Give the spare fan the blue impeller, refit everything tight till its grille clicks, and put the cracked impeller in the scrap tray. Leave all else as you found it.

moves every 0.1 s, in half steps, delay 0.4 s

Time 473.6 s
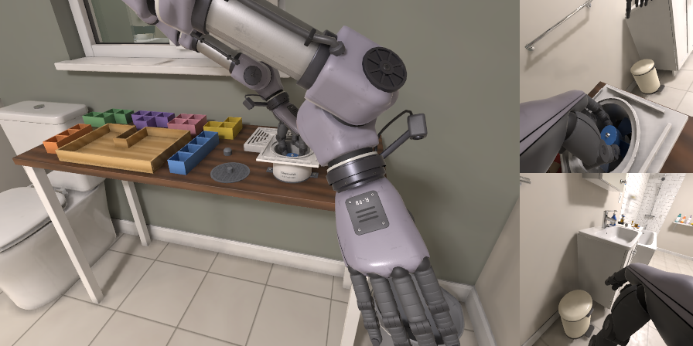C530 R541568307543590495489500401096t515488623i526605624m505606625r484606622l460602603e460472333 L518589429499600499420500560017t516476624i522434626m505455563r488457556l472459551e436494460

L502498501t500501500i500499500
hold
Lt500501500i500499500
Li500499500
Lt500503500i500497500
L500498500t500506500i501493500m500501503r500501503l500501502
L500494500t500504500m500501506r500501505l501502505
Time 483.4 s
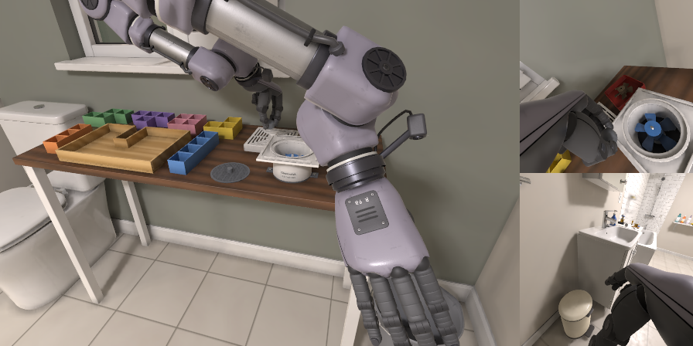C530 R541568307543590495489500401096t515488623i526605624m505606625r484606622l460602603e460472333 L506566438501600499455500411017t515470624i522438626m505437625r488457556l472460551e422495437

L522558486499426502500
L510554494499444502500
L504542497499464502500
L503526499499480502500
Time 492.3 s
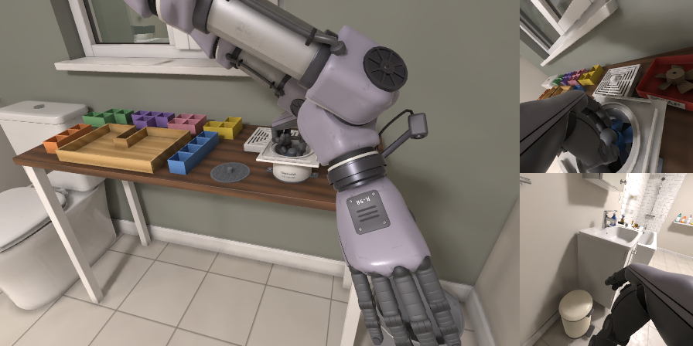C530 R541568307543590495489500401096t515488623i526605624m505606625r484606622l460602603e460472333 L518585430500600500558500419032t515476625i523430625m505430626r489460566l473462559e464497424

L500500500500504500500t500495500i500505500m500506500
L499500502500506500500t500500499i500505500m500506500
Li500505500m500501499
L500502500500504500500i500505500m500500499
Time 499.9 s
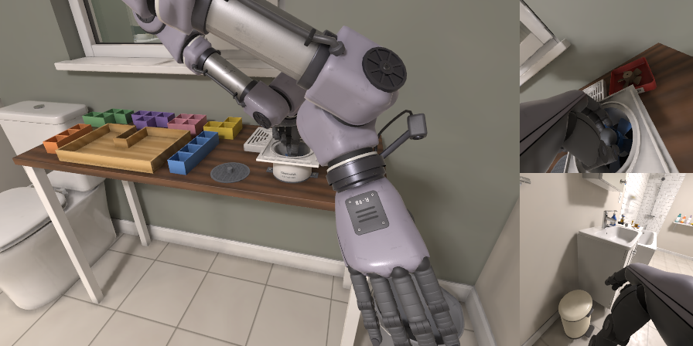C530 R541568307543590495489500401096t515488623i526605624m505606625r484606622l460602603e460472333 L518585429502600499518499402031t515476624i523430625m505430625r489460566l473463559e456498424

hold
L501502498499504502500m500502500
Lt500496500i500504500m500505500
L501500498500504500500m500505500
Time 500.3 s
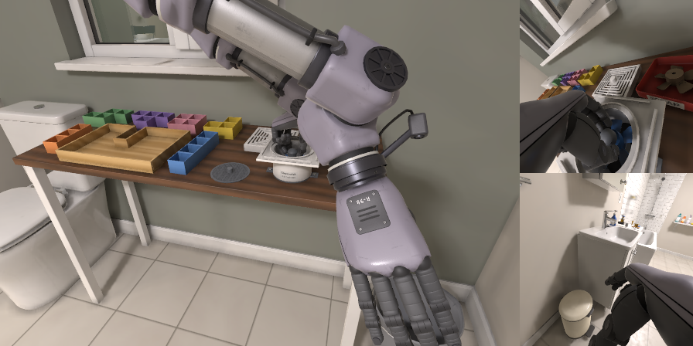C530 R541568307543590495489500401096t515488623i526605624m505606625r484606622l460602603e460472333 L518585430501600500559500419031t515476624i523430625m505430625r489460566l473463559e464496424

L500500500500506500500i500504500m500505500
L500500500500506500500t500497500i500504500m500505500
L500500500500504500500t500501500i500504500m500505500
L500500500500504500500i500504500m500500499
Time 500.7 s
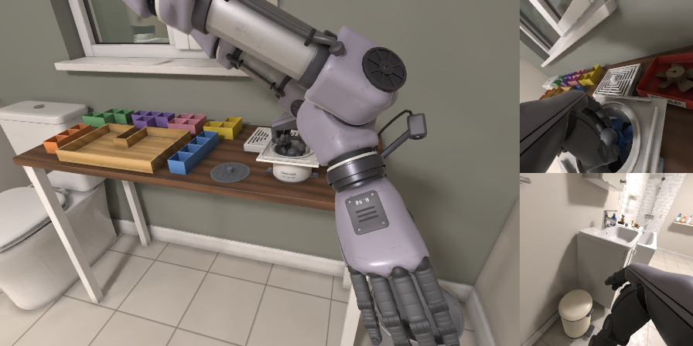C530 R541568307543590495489500401096t515488623i526605624m505606625r484606622l460602603e460472333 L518585430500600500557500418028t515475624i522431625m505432625r489460566l473463559e465496424

L500500500500506500500t500496500i500501500m500503499
L501500498500508500500t501487497i500504498m500506497r500500498l500499498
L501500498500510500500t501481495i499508497m500510496r500500497l500500497
L500500500500522500500t501481494i499510497m500511496r500500497
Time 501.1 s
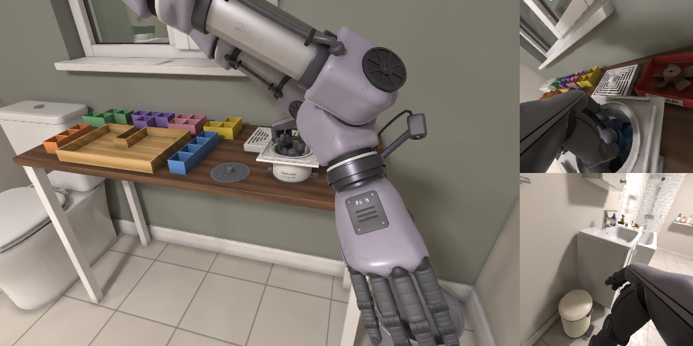C530 R541568307543590495489500401096t515488623i526605624m505606625r484606622l460602603e460472333 L518585430500600500554500416022t515474624i522436625m505437626r489460566l473463559e464497424

L502500501500540500500i499511497m500511496r500500497l500500498
L502500501498570499500r500500497l500500498
L501500498498598499500i499510497r500500497l500500498
L501500498499610497500t502481494r500499497l500500498
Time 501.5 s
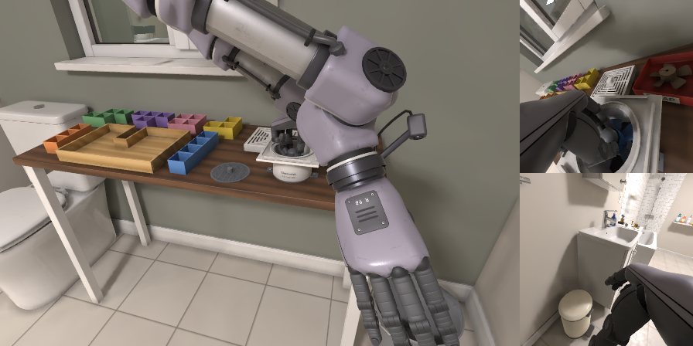C530 R541568307543590495489500401096t515488623i526605624m505606625r484606622l460602603e460472333 L518585430499600500550500413019t516471624i522436625m505438625r489460564l473462557e463497423

L501500498501616498500
L501500498499614497500r500499498l500499498
L499500497498616499500
L499500497498616499500r500499498
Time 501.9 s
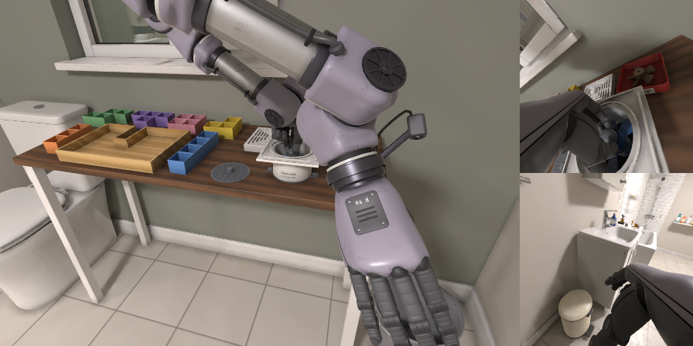C530 R541568307543590495489500401096t515488623i526605624m505606625r484606622l460602603e460472333 L518585430499600500494499400018t515471624i522437625m505439625r489460560l473463554e446499427

L498500499498612499500l500499499
L498500499496598498500
L498500499496586498500
L498500499498578499500
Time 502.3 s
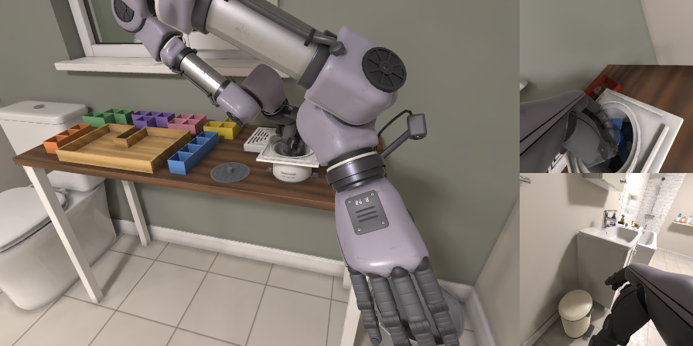C530 R541568307543590495489500401096t515488623i526605624m505606625r484606622l460602603e460472333 L518585429499600501422499438018t515471624i522437625m505439625r488458557l473462552e431497439

L497502501497574501500r500499500l500499499
L497502501497570501500
L497502501500570500500
L497502501500576500500
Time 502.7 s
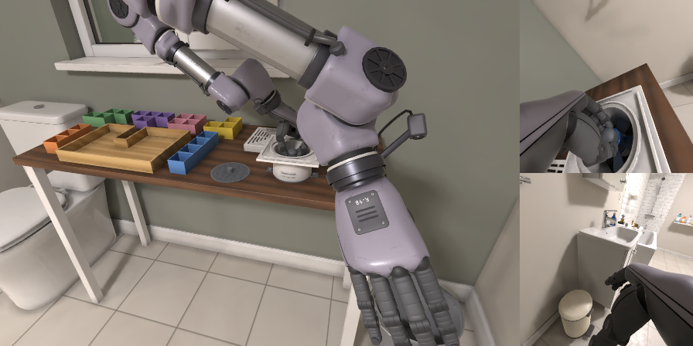C530 R541568307543590495489500401096t515488623i526605624m505606625r484606622l460602603e460472333 L518585429500600500400499501018t515471624i522437625m505439625r488458556l472461551e427495450

L497502501499580502500
L497502501499586502500
L497502501499596502500
L497502501499610502500
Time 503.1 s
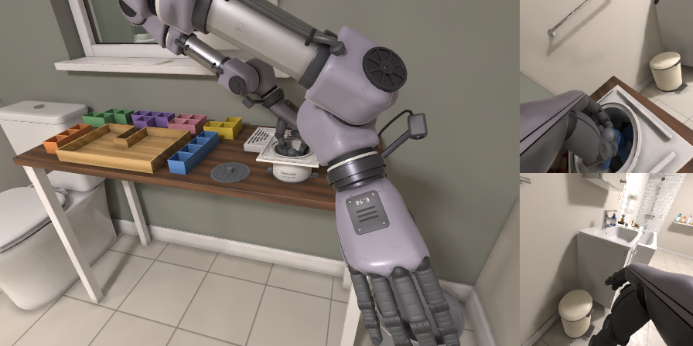C530 R541568307543590495489500401096t515488623i526605624m505606625r484606622l460602603e460472333 L518585429500600500410500544018t516471624i522437625m505439625r488457556l472460551e430494457

L497502501499614502500
L498502504501616503500
L498502504500616504500
L498502504500616504500
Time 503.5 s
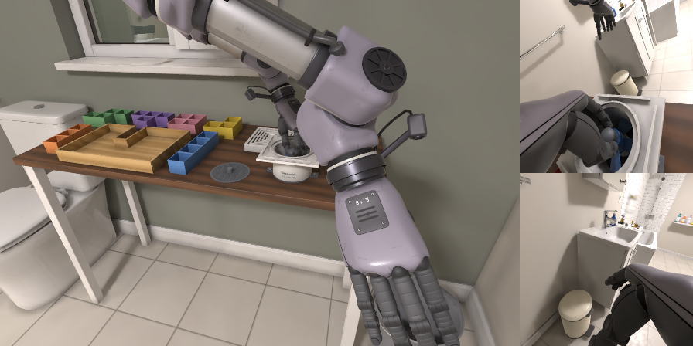C530 R541568307543590495489500401096t515488623i526605624m505606625r484606622l460602603e460472333 L518585429501600500462500592018t516471624i522437625m505439625r488457556l472460551e447492468

L500502504501614503500
L501502503504614502500
L501500503504616502500
L501500503504608502500
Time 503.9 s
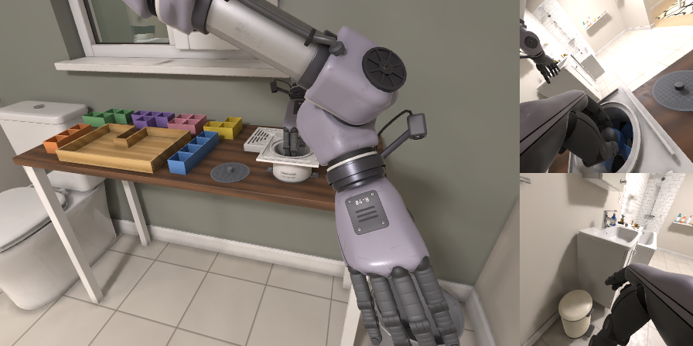C530 R541568307543590495489500401096t515488623i526605624m505606625r484606622l460602603e460472333 L518585429501600499543500590018t516471624i522437625m505439625r488457556l472460551e466494458

L501500503504570502500
hold
hold
Lt499481494
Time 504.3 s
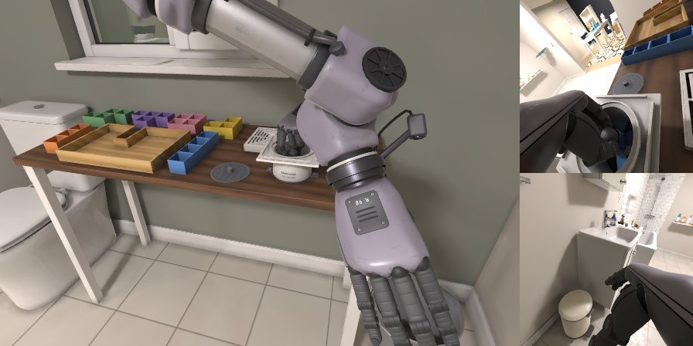C530 R541568307543590495489500401096t515488623i526605624m505606625r484606622l460602603e460472333 L518585429501600498595500530018t516471624i522437625m505439625r488457556l472460551e477494439

Lt499486496i499507498m500507497
Lt500495499i500503499m500503499
L499500502502498501500t501500500i500499500m500501500
L499500502500496500500t501501500m500499500
